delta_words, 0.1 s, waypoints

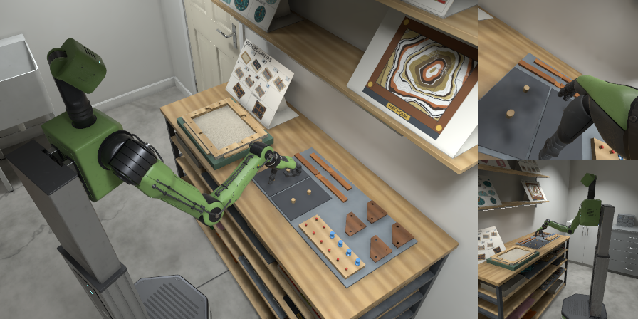R 111 1191 1118, 0 100 0, 91 0 41, 96, tips 15 -12 123, 24 105 124, 6 106 125, -10 40 66. Base. Camera 1294, -4 70 72, 100 6 0

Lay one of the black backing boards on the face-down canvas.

R right 1 down 11 tipaway 0t500500500i499500500m500500500r499500500
